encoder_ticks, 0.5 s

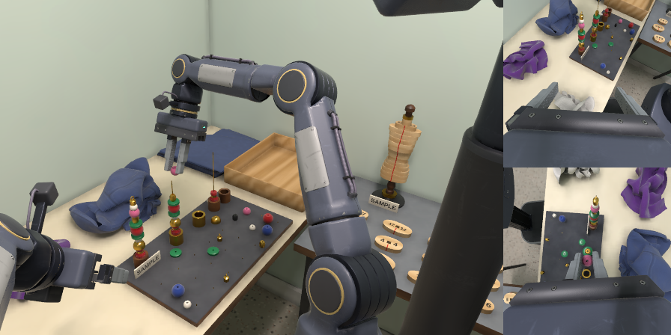R joints 31 33 15 58 -4 92 71, 514 -390 1008, 0 42 -91, 100 0 0, 20. L joints -6 21 23 104 8 39 -56, 441 -32 1028, 18 -63 -76, -96 -27 0, 110. Torso joints 459. Camera 35 284 1489, 33 -80 -51, -91 -40 3
2403,2420,2218,2705,2008,3093,2860,20,1983,2284,2306,3236,2140,2486,1413,110,459

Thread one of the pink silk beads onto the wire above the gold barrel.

2390,2408,2219,2748,2010,3061,2878,15,1983,2284,2306,3236,2140,2486,1413,110,459
